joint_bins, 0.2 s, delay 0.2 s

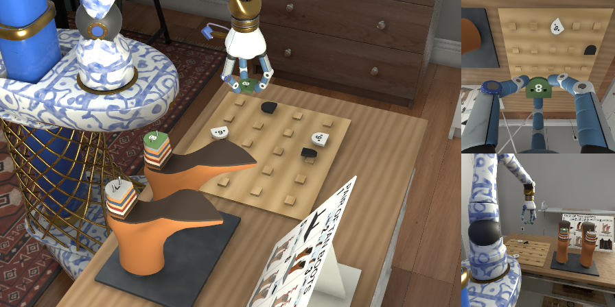R joints -25 14 -39 107 11 61 -76, 482 -60 249, 1 1 -100, 54 84 1, 36, tips 0 -25 146, 23 13 146, -23 13 146. Torso joints 445. Base. Camera 882 -1193 1100, -27 70 -66, 94 35 -2

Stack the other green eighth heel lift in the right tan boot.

154 135 122 112 133 140 98 39 128 128 128 128 128 128 128 128 128 128 128 128 128
